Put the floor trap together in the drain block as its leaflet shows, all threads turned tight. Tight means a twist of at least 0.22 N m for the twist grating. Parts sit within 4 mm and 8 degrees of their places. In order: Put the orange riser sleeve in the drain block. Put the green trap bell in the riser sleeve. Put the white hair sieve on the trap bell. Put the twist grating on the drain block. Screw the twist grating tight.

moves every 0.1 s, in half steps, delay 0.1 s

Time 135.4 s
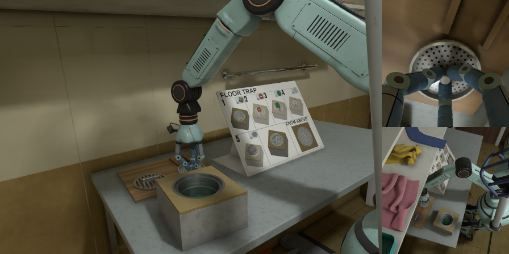C514 R495583444500600500595500531008t500488646i510506646m489506646e547465402

R500492500
R500484500
R502470494
R501456488500498500500
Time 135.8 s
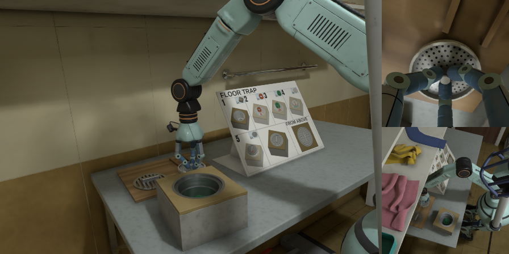C514 R495581444500600500595500531008t500488646i510506646m489506646e548463401

R502444469500494500500
R503438451501490498500
R505436427501484498500
R508440409498482499500
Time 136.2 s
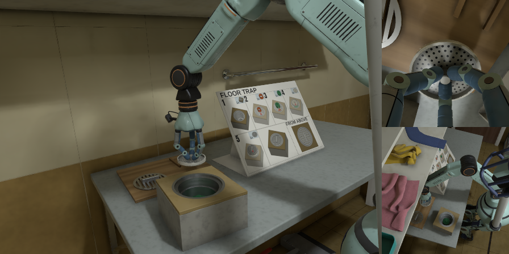C514 R496568436500600501593500537008t500488646i510506646m489506646e553453392

R509450397498480499500
R508460392498478499500
R507472388498476499500
R507484388498478499500
